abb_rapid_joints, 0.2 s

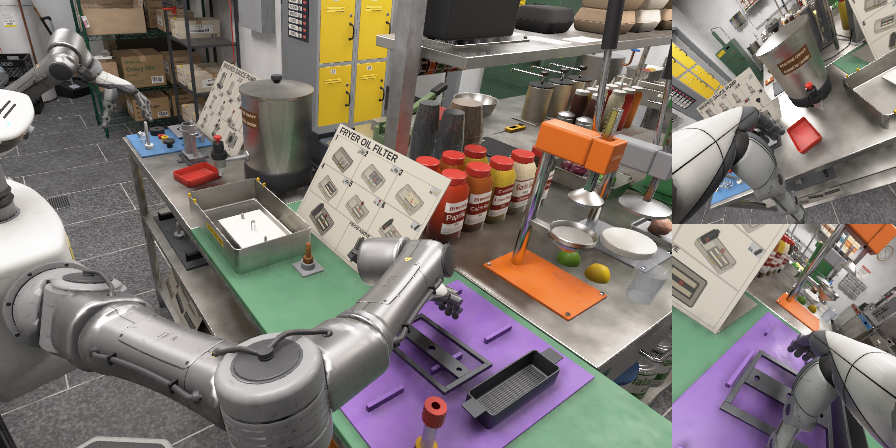R joints 68 101 -68 101 -97 52 -145, 585 -487 61, 3 -1 -100, 98 -18 4, 104, tips 7 -24 126, 25 126 126, 7 126 126, -11 127 122. L joints 6 91 35 123 93 -94 36, 464 489 233, 0 0 -100, -100 0 0, 104, tips 9 10 133, 25 -112 135, 7 -113 135, -11 -113 131. Torso joints 586. Base. Camera -10 -840 676, 61 60 -51, 72 -69 4
T_ROB_R: MoveAbsJ [67.7,101.0,-67.8,100.9,-97.3,51.6,-145.4], vmax, fine, tool0;
T_ROB_R: g_MoveTo 103.7;
T_ROB_R: Set_thumb [7.0,-24.4,126.4];
T_ROB_R: Set_index [24.6,126.2,125.8];
T_ROB_R: Set_middle [6.9,126.3,126.4];
T_ROB_R: Set_ring [-10.9,126.8,122.4];
T_ROB_L: MoveAbsJ [6.4,91.4,35.3,123.5,92.6,-93.5,35.9], vmax, fine, tool0;
T_ROB_L: g_MoveTo 103.7;
T_ROB_L: Set_thumb [8.8,9.9,133.1];
T_ROB_L: Set_index [24.9,-112.5,134.8];
T_ROB_L: Set_middle [6.5,-112.6,135.3];
T_ROB_L: Set_ring [-11.4,-113.2,131.3];
Set_torso [586.5];
Set_base [0.0,0.0,0.0];

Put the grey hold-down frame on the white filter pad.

T_ROB_R: MoveAbsJ [65.8,102.2,-68.2,97.8,-95.2,49.0,-149.9], vmax, fine, tool0;
T_ROB_R: Set_thumb [6.9,-23.7,125.7];
T_ROB_R: Set_index [24.8,126.6,126.6];
T_ROB_R: Set_middle [6.9,126.3,126.3];
T_ROB_R: Set_ring [-10.8,126.8,122.4];
